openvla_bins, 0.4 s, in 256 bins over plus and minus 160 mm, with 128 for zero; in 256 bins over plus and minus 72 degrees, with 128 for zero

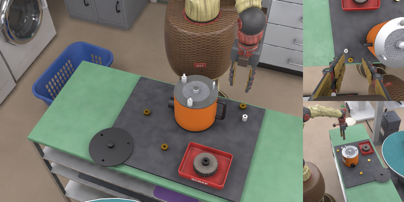R 320 -67 1336, 6 62 78, -92 -27 28, 44. Base. Camera 2124, -7 -63 -78

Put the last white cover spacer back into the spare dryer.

160 175 191 128 128 128 85 128 128 128
